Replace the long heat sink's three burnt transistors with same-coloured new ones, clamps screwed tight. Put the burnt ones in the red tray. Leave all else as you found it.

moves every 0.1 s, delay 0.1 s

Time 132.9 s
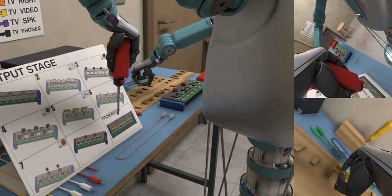C521 R493602553496600503416495554002t518534606i519558608m506544563e582527531 L483547444488599512431500428035t502487623i522439625m503434626e477479355

R529479502
R548491502500500501500
R557497502e556494529
R559500501500499500500e556494523
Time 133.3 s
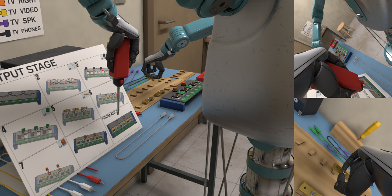C521 R507595553495600504416493554002t518534606i519558608m506544563e596523541 L483547444488599512431500428035t502487623i522439625m503434626e477479355

R559501501500499500500e556496517
R560502501e557497512
R560502502e556495507
R557503502500499500500e554495502
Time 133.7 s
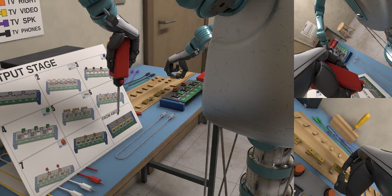C521 R532594554494600504416492554002t518534606i519558608m506544563e620521549 L483547444488599512431500428035t502487623i522439625m503434626e477479355

R544507501
R530510500
R515508500
hold
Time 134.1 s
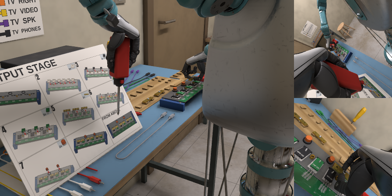C521 R548597554493600505416492553002t518534606i519558608m506544563e637521548 L483547444488599512431500428035t502487623i522439625m503434626e477479355

hold
hold
R500503500
R500505500501501500500
R500505500
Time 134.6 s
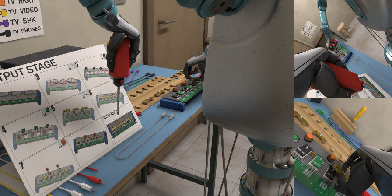C521 R548598554494600504416492553002t518534606i519558608m506544563e638521548 L483547444488599512431500428035t502487623i522439625m503434626e477479355

R500504500
R500505500
R500505500
R500503500
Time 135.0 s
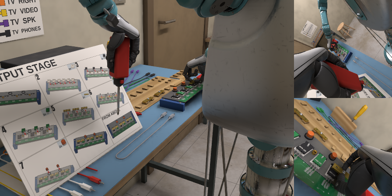C521 R549600554494600505416492554002t518534606i519558608m506544563e638523548 L483547444488599512431500428035t502487623i522439625m503434626e477479355

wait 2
Rt500502499i500497498
Rt500499500i500499500
Ri500501500
Rt500498500i500502500
Rt500498500i500502500
Rt500497501i500503500
Rt499495501i499506500m500499504
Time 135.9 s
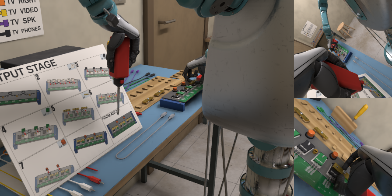C521 R549601554494600505416492554006t518532606i518560608m506544563e638523547 L483547444488599512431500428035t502487623i522439625m503434626e477479355

Rt499497500m500499507
Rt500499500m500499507
Rm500500506
R499495499m500500504
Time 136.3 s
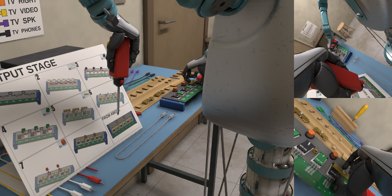C521 R549601554494600505416492554012t517528607i517566608m506543570e638523547 L483547444488599512431500428035t502487623i522439625m503434626e477479355

R496485498
R485481495
R470486490499499500500m500501501e473495504
R459493486499499499500e459499502
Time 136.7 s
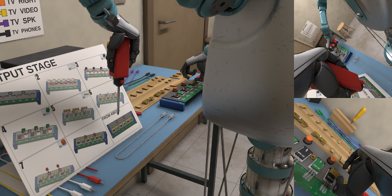C521 R546596553493600505416492554011t518528607i517566608m506543573e636521548 L483547444488598512431500428035t502487623i522439625m503434626e477479355

R455497485e454503499
R454499484499500499500
R453499484
R457504485
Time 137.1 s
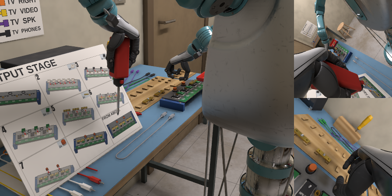C521 R527594547495600504415494553012t518528607i517566608m507544574e618522548 L483547444488599512431500428035t502487623i522439625m503434626e477479355

R463515487500499500500
R475522491e471512485
R488524496
R497518499500500500500
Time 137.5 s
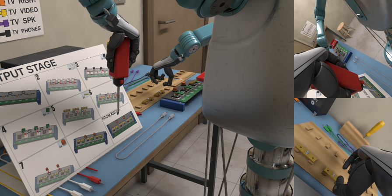C521 R512599542496600503415495552012t518528607i517566608m507544574e602527543 L483547444488599512431500428035t502487623i522439625m503434626e477479355

R501510500
hold
R501500500
hold
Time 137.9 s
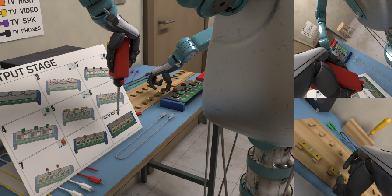C521 R511604542496600503415495552012t518528607i517566608m507544574e600529541 L483547444488599512431500428035t502487623i522439625m503434626e477479355

R500501500
R500505500500501500500
R500509500
R500510500500501500500
R500508500
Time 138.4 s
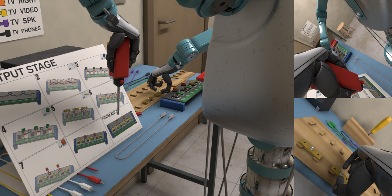C521 R511606541496600503415495553012t518528607i517566608m507544574e600530540 L483547444488599512431500428035t502487623i522439625m503434626e477479355

R500504500
hold
hold
Rt500503500i500497500
Rt500505500i501494500
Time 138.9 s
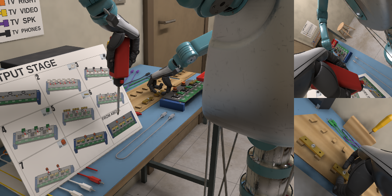C521 R511608542496600503416495554012t518528607i517566608m507544574e600532539 L483547444488599512431500428035t502487623i522439625m503434626e477479355

hold
Ri501494500
Ri501494500
Ri500499499
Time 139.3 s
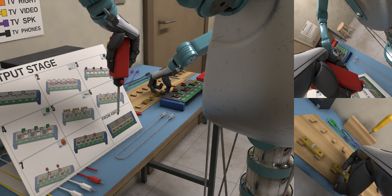C521 R511608542496600503416495554004t518533607i518560609m507544574e600532539 L483547444488599512431500428035t502487623i522439625m503434626e477479355

Rt500499498i500498498
Rt500502497i500497497m500500497
Rt501504497i501495497
R500497500i501496498m500500497
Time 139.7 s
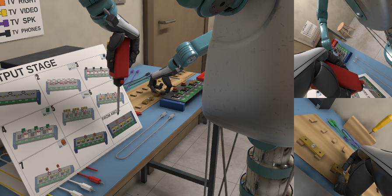C521 R511608542496600503416495554004t517532606i518558607m507544574e600532539 L483547444488599512431500428035t502487623i522439625m503434626e477479355

R500494500t501504499i501495498m500500497
R500493500t500504499i501494498m500500497
R500492500m500500497
R500489500m500500497
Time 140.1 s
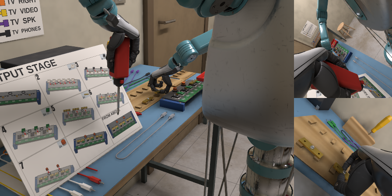C521 R511607542496600503416495554002t518534606i519558608m507544569e600531540 L483547444488599512431500428035t502487623i522439625m503434626e477479355

R500488500
R500492500m500500497
hold
Rm500500497
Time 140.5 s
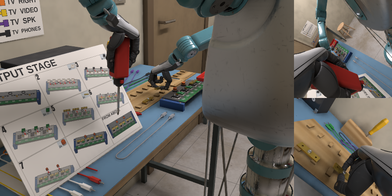C521 R511603542496600503416495554002t518534606i519558608m507544566e601529541 L483547444488599512431500428035t502487623i522439625m503434626e477479355

hold
hold
R502487500e502491506
R508477499e508485510
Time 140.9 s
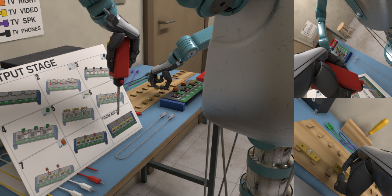C521 R511602541496600503416495554002t518534606i519558608m507544563e601529541 L483547444488599512431500428035t502487623i522439625m503434626e477479355

R524479496501500499500e522487513
R541489493501500499500e534493513
R551497492502500498500e541497512
R550501492e540499508
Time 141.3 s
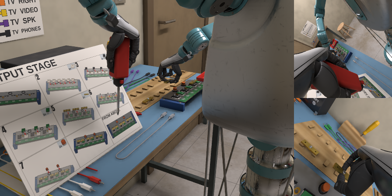C521 R523595539496600505416495554002t518534606i519558608m507544563e609524546 L483547444488599512431500428035t502487623i522439625m503434626e477479355

R538507493501499498500
R525510496
R512508498
hold
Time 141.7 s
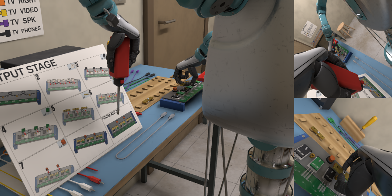C521 R538597537498600506415495553002t518534606i519558608m507544563e623525548 L483547444488599512431500428035t502487623i522439625m503434626e477479355

hold
hold
R500502500501500500500
R500504500501500501500
R501506500
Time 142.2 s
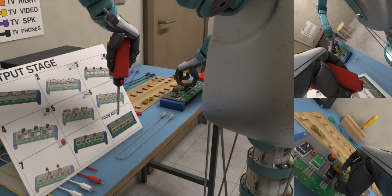C521 R538598537498600507415495553002t518534606i519558608m507544563e623525547 L483547444488599512431500428035t502487623i522439625m503434626e477479355

R501505500
R500505500
R500505500
R500503500
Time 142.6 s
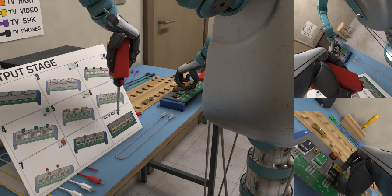C521 R538601537498600507415495553002t518534606i519558608m507544563e624527547 L483547444488599512431500428035t502487623i522439625m503434626e477479355

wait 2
R500501500t500502499i500497499
Rt500499500i500499500
Ri500501500
Rt500498500i500502500
Rt500498500i500502499
Rt500497501i500503500
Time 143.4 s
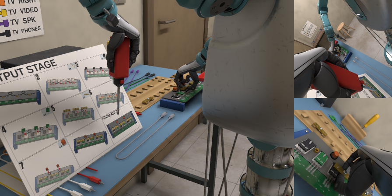C521 R538601537498600507415494553005t518532606i518559608m507544563e624527547 L483547444488599512431500428035t502487623i522439625m503434626e477479355

Rt499495501i499506500m500499504
Rt499497500m500500506
Rm500500506
Rm500500506
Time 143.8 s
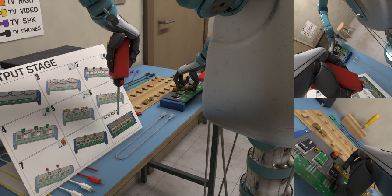C521 R538601537498600507415494553012t517528607i517565608m507543568e623528547 L483547444488599512431500428035t502487623i522439625m503434626e477479355

R498494500m500500505
R495483498
R485480494
R470486488499500501500m500500501e470495498
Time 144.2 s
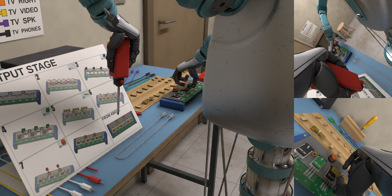C521 R536597536498600507415494553012t517528607i517566608m507543573e623526547 L483547444488599512431500428035t502487623i522439625m503434626e477479355

R458493484
R453497482499500500500
R453499481498500501500
R453499481e457504482
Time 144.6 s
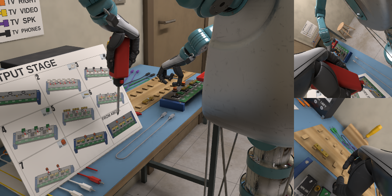C521 R519594530497600505415495553012t517528607i517566608m507543574e608526545 L483547444488599512431500428035t502487623i522439625m503434626e477479355

R456505482499500501500e459504479
R461514484499499501500e465509476
R473521488e476513478
R487524494e488514485
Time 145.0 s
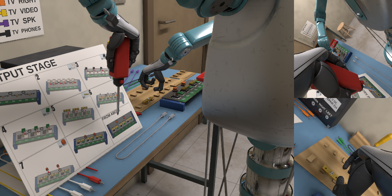C521 R501598523496600503415495552012t517528607i517566608m507543574e591529536 L483547444488599512431500428035t502487623i522439625m503434626e477479355

R497519499e497511492
R501510501
hold
hold
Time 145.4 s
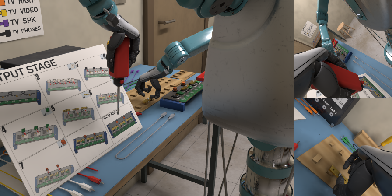C521 R499604522496600503415495552012t517528607i517566608m507543574e587533532 L483547444488598512431500428035t502487623i522439625m503434626e477479355

hold
R500505500500502500500
R500509500500503500500
R500510500
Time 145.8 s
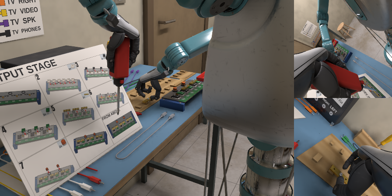C521 R499606522496600503416495554012t517528607i517566608m507543574e587534531 L483547444488599512431500428035t502487623i522439625m503434626e477479355

R500508501500501500500
R500505500
hold
hold
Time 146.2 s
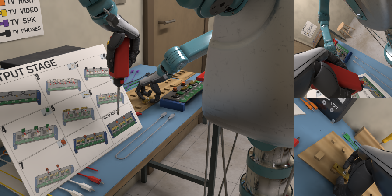C521 R499609522496600503417495555012t517528607i517566608m507543574e587536529 L483547444488599512431500428035t502487623i522439625m503434626e477479355

Rt500503500i500497500
Rt501505500i501495500
Ri501495500
Rt500503500i500495500
Rt500502500i500495500
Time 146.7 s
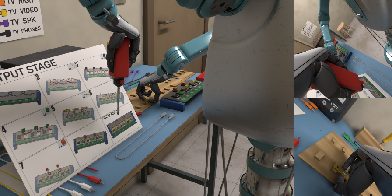C521 R499609522496600503417495555005t518532607i518561608m507543574e587536529 L483547444488599512431500428035t502487623i522439625m503434626e477479355

Rt500502500i501495500
Rt500499499i500499499
Rt500501498i500498498m500500499
Rt501504497i501496497m500500497
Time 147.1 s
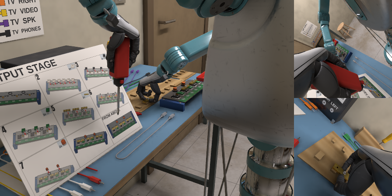C521 R499608522496600503417495555004t518532607i518558608m507543574e587536529 L483547444488599512431500428035t502487623i522439625m503434626e477479355

hold
R500499500t500505498i501494497m500500497
R500497500m500500497
R500494501m500500497
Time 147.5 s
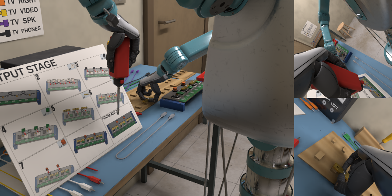C521 R499608522496600503417495555002t518534605i518558608m507543570e587536529 L483547444488599512431500428035t502487623i522439625m503434626e477479355

R500493501m500500497
R500492500m500500497
R500490499
R500488500t501504498m500500497
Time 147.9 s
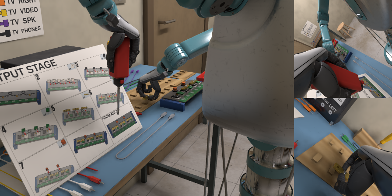C521 R499605522496600503417495555002t518534606i518558608m507544566e587534530 L483547444488599512431500428035t502487623i522439625m503434626e477479355

R501492500
hold
Rt500504498m500501498
hold
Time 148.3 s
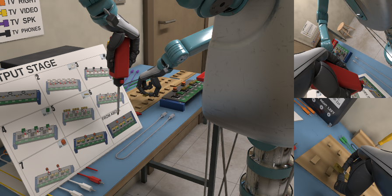C521 R499603522496600503417495555002t518534606i518558608m507544564e588533532 L483547444488599512431500428035t502487623i522439625m503434626e477479355

hold
R502487500e501491506
R508476499e506485512
R526479498501500499500e519488518
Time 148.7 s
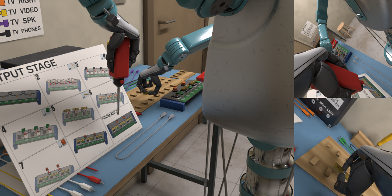C521 R500599522496600503416495555002t518534606i518558608m507545563e588532532 L483547444488599512431500428035t502487623i522439625m503434626e477479355

R544490497502499498500e531495521
R553497497502498498500e537498521
R552501496502498498500e536499517
R541506497
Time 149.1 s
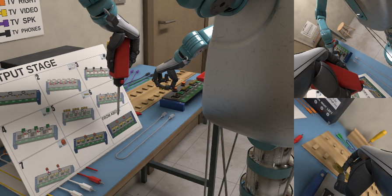C521 R518595521497600506415495553002t518534606i518558608m507545563e599529541 L483547444488599512431500428035t502487623i522439625m503434626e477479355

R527510498501499498500
R513508499
hold
hold
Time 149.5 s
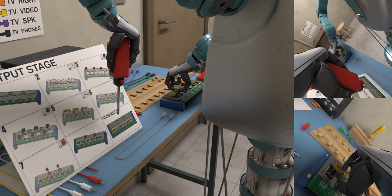C521 R528598520499600507415495552002t518534606i518558608m507545563e608530543 L483547444488599512431500428035t502487623i522439625m503434626e477479355

hold
R500502500
R500505500
R500506499
R500505500500501501500
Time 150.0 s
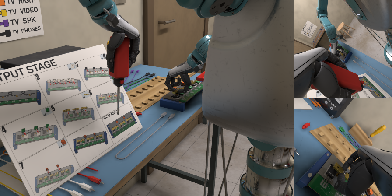C521 R528599520499600507415496552002t518534606i518558608m507545563e608530543 L483547444488599512431500428035t502487623i522439625m503434626e477479355

R500505500
R500505500500500500500
hold
R500501500
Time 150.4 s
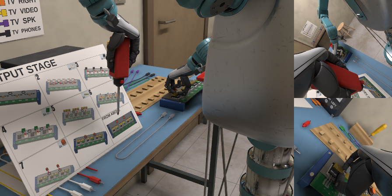C521 R527601520498600507415495553002t518534606i518558608m507545563e608532542 L483547444488599512431500428035t502487623i522439625m503434626e477479355

hold
hold
Rt500502499i501497499 Lt507463491i498519492m501514494
Rt500500501i500499500 Lt508458489i498522491m501516493
Rt500499500i500501500 Lt509454486i498526489m501520492
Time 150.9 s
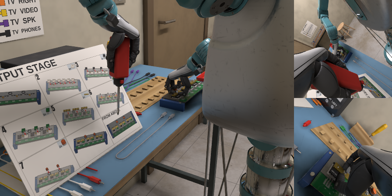C521 R527601520499600507415495552002t518534606i518558608m507545563e608532542 L483547444488599512431500428035t502486623i522439625m503434626e477479355

Rt500498500i500502500
Rt500497499i500502499 Lt512454486
Rt500497500i500503500 Lt514454487i499526488
Rt500495500i499505500m500499504
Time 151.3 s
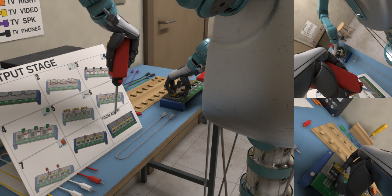C521 R527601520499600507415495552006t518532606i518560608m507545563e608532542 L483547444488599512431500428034t498486622i520440625m502435626e477479355

Rt499498500m500498507
Rm499499509 Lt514454487i498524489m503518493
hold
R500493500m500501504 L503499506500499500500
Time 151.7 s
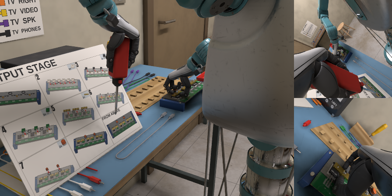C521 R527601520499600507415495552011t517528606i518565608m507543569e608532542 L483547444488599512431500428033t499487622i522441625m502435626e477479355

R500480500 L508498517500497500500t514453486i498524488m501520491
R500466501t499494501i499506500m500500502e500481509 L514498529500495500500
R501455503t499489502i499511500e500473511 L519498540500494500500
R501456506494500503500t498485505i498516505e512475512 L521497546500492500500t515454487
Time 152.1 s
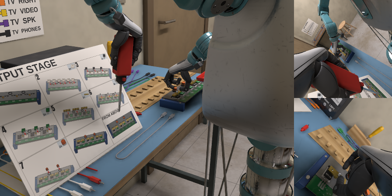C521 R527593520498600507415495552013t517527606i517567608m506543573e608528544 L486547450487599511433500425033t499486622i521441625m504435626e472484360

R502467509484500509500t497485512i498517514e532484512 L520496548501491500500e470587559
R503476513476499513500t499485515i499516516 L521496550501490501500e480574571
R503478515473499515500t501486512i500509510 L523495550500491501500
R503478516473499516500i501506504 L523495549500492501500
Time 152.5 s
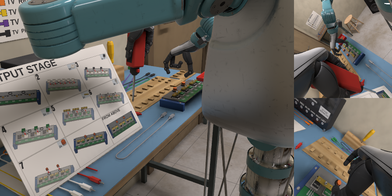C521 R528578522488598488415496553043t514508619i515589622m506543574e620520549 L495546470486599510443500418034t500487623i521441625m504435626e460516383

R503478515472499516500i500503501 L522496548500492500500
R502479514475500514500 L521497544500492500500t515454487i498525488
R502483512479500512500t499499500 L517498536500494501500
R502487510483500510500 L514498530501495501500
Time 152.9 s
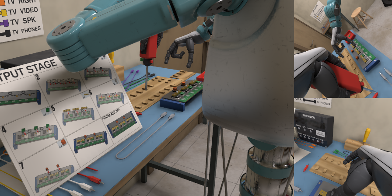C521 R528568527467582452415497553055t516499625i515595625m506543574e635517550 L504545490485599507453500411034t500487623i522441625m504435626e460529414

R501487509484500509500e509497500 L513498528501495500500t515453486i497523489
R500488509483500509500e511515495 L513497529501495500500
R500488509482500510500e512532489 L513498529500495500500e510495532
R501487508482500511500e511538485 L514497529500495500500i500527486m501518491e510492531
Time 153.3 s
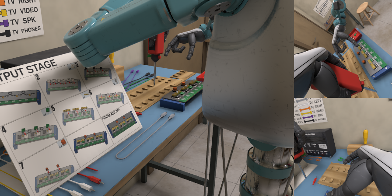C521 R528562531457562435416499554055t515499625i515595625m506543574e640517549 L510544503484599507460500408034t502487623i519440625m504436626e465530430

R500487506479499513500e506544481 L513497527500496501500e511494528
R497487503476499514500 L511498523501496501500e511497524
R491489492479500512500 L506499514t511453486i498525488
R483493479486500508500
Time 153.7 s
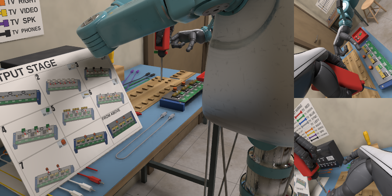C521 R528555533449532420416500554056t515499625i515595625m506543574e642534542 L515544514483598505467499406034t504488623i522440625m504436626e470528442

R478498468
R477504464498500502500
R480506467
R485506473500500500500
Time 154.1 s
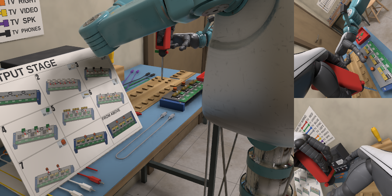C521 R519554522447518417416500553056t515499625i515595625m506543574e636541539 L516544515483598506467500405034t503487623i522441625m504436626e470528443

R493503480
R501502486
R507500490
R510500492
